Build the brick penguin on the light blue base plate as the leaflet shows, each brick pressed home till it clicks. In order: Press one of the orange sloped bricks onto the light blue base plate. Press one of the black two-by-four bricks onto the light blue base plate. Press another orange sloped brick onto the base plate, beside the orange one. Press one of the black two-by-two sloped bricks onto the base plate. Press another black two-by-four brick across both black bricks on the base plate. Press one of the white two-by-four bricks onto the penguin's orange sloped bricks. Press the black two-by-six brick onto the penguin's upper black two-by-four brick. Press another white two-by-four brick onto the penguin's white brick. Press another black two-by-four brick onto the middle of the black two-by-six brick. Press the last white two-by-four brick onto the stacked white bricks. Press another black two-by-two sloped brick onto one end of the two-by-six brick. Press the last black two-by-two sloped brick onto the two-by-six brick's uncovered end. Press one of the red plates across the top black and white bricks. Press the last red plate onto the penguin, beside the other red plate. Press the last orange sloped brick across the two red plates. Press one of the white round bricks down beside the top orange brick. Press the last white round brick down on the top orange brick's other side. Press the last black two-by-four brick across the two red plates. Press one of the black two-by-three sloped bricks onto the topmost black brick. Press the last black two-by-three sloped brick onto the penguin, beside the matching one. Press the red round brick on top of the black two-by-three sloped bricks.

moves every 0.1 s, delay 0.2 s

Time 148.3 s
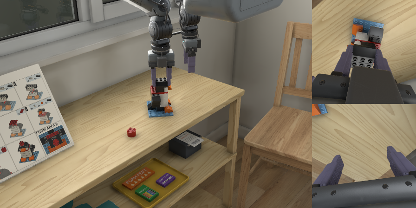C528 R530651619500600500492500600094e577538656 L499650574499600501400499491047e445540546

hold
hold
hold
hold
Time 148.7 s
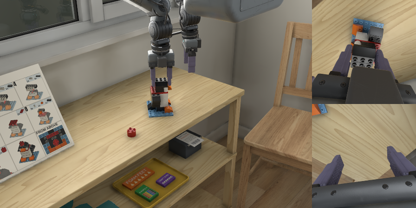C528 R530651619500600500492500600094e577538656 L499650574499600501400499491057e444540546

L500498500
L500486499
L497477495500500500490
L485488477500499500500
L473506458
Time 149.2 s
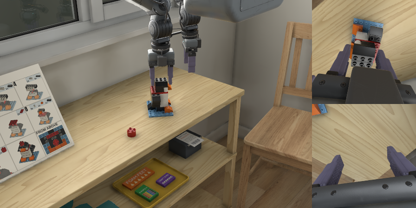C528 R530651619500600500492500600094e577538656 L499647574499600501400499491057e444538546

L469518449500498500500
L470523449500498500500
L471525451500498499500e473523439
L471527452e477531427
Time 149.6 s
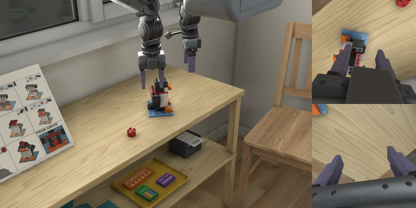C528 R530651619500600500492500600094e577538656 L489648559499600501401499489048e433538533

L473528455499499500500e486532428
L478526463e494525438
L486524477500499500500e500519458
L493519489e503514480
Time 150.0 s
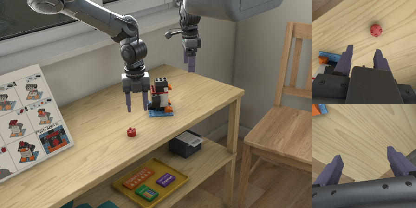C528 R530651619500600500492500600094e577538656 L475659538500600500401500487047e422549504

L497511497
hold
hold
hold
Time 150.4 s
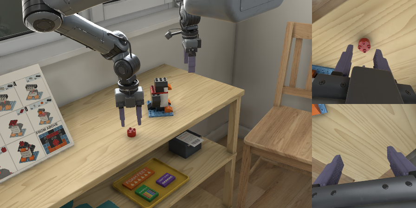C528 R530651619500600500492500600094e577538656 L471667532500600500401500486047e422556492

L500510500500499500500
L500520500
L501520500
L500515500500500500460
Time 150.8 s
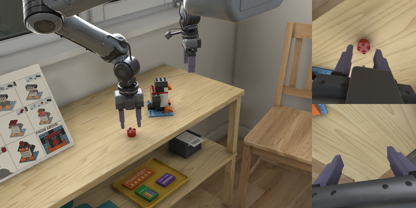C528 R530651619500600500492500600094e577538656 L471671532500600500401500486047e423557492

L499509500500500500460
L500506500500500500460
hold
L500501501501500500460
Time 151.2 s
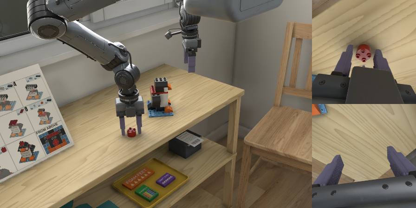C528 R530651619500600500492500600094e577538656 L471677532500600500401500486047e424561493

L500500500501500500469
hold
L500500500
hold
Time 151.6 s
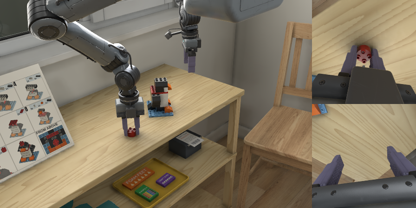C528 R530651619500600500492500600094e577538656 L471677532500600501401500485031e424561493

hold
L501487502500499500500
L504474507500497500500
L510466519500494500500
L517463530499491500500e500490535
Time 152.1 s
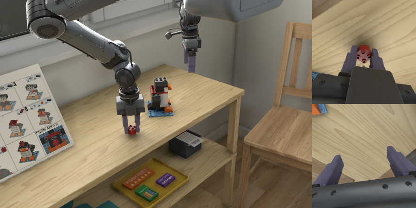C528 R530651619500600500492500600094e577538656 L472673532500600501401500484031e424560493

L522463538499490500500e505491547
L524465542500490501500e509492551
L526467543500490501500e513491553
L527469544500489500500e516480557
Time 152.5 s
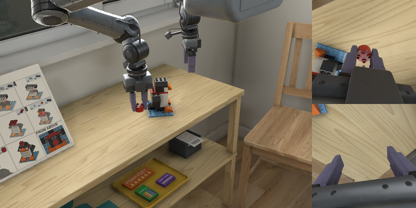C528 R530651619500600500492500600094e577538656 L478659544500600501404500473031e424555505

L526471545500489500500e520472558
L526474545500489500500e524472553
L525480542500489500500e525475545
L522488537500490500500e525480537
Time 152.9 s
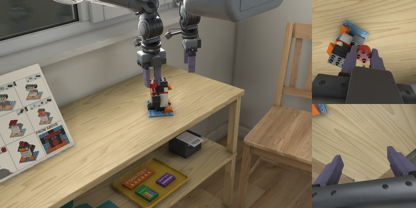C528 R530651619500600500492500600094e577538656 L492643566499600501410500456031e432547529

L514501524500493500500e517493522
L507510511500496499500
L502509503
L500503501501499500500
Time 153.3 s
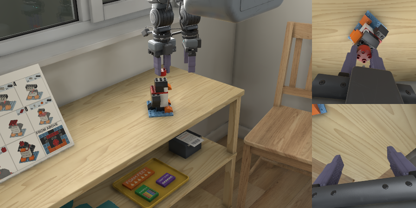C528 R530651619500600500492500600094e577538656 L501640579499600501417500444031e443539545

hold
hold
L500503499
L499505499
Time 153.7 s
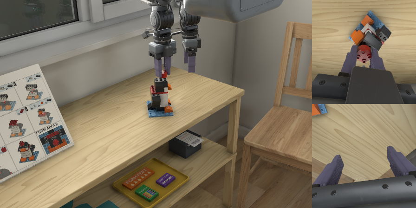C528 R530651619500600500492500600094e577538656 L501642579499600502418500443031e444541546

L500504500
L500503500
L500502500
L500503500
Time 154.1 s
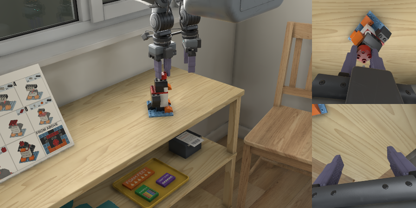C528 R530651619500600500492500600094e577538656 L501644579499600502418500443031e444542546

L500506500
L500507500
L500507500
hold
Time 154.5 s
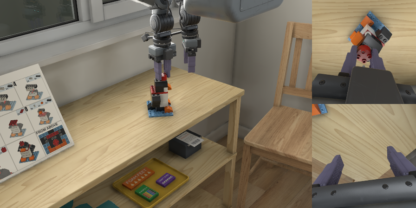C528 R530651619500600500492500600094e577538656 L501645579499600502418500443031e444543546

hold
L500503500
L500501500500500500510
L500500500
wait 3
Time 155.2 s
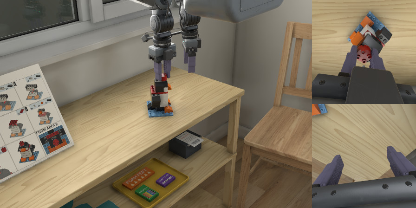C528 R530651619500600500492500600094e577538656 L501645579500600501418500443031e444543546

hold
L500497500
L499485499
L495475495500500500540
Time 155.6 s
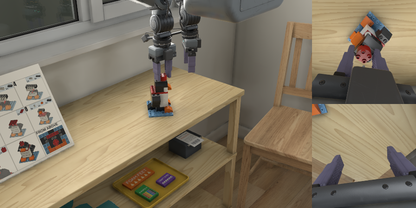C528 R530651619500600500492500600094e577538656 L501645579500600501418500443041e444543546

L480481477500500500540
L465492459500500500540
L459501451499500500540
L458506450499500500540e470494446
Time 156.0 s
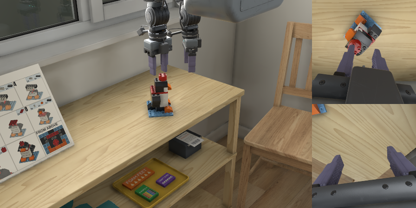C528 R530651620500600500492500600094e577538656 L497637575499600502418500443041e439538541

L459510451500500500540
L460513453500500500532
L464518456
L470521463
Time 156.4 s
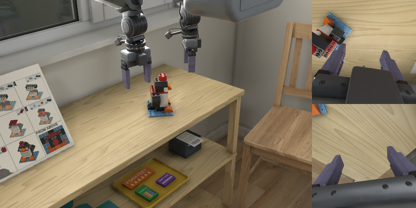C528 R530651619500600500492500600094e577538656 L475640551499600501418500443081e424536516

L481522477
L491520491e500507491
L497512498
hold
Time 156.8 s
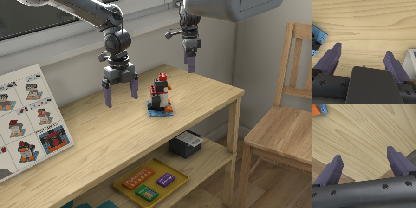C528 R530651619500600500492500600094e577538656 L464649538500600501418500443094e419539494

hold
hold
hold
hold
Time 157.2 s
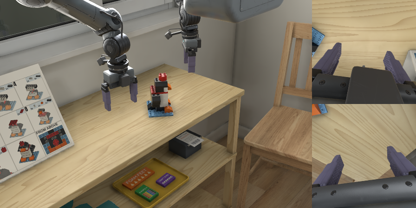C528 R530651619500600500492500600094e577538656 L463651538499600501418500443094e419540494

hold
hold
hold
hold
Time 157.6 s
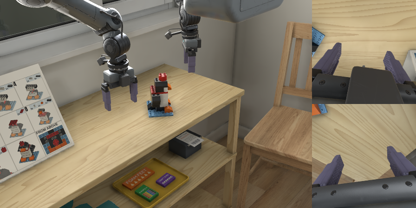C528 R530651619500600500492500600094e577538656 L463651538499600501418500443094e419540494

hold
hold
hold
hold
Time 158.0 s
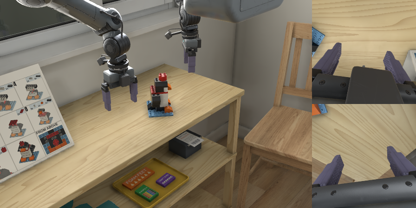C528 R530651619500600500492500600094e577538656 L463651538499600501418500443094e419540494

done
